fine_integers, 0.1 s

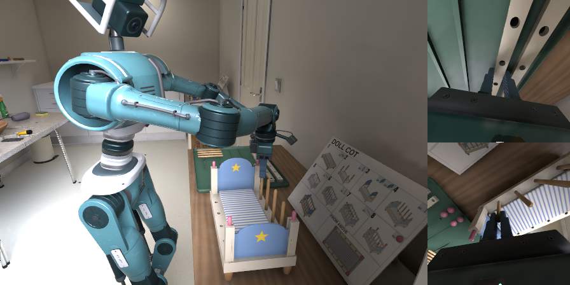R 495 -48 961, 0 -1 -100, -15 -99 1, 8. L 556 352 811, 4 -26 -97, 99 16 0, 21. Base. Camera 360 -794 1352, -4 94 -35, 100 4 0
49468,-4803,96062,31264,-2320,-3,846,55635,35196,81143,19063,22307,-2538,2093,0,0,0

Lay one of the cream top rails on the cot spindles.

49464,-4807,95961,31270,-2309,21,2546,55671,35202,81161,19043,22315,-2520,44,-2,1,0
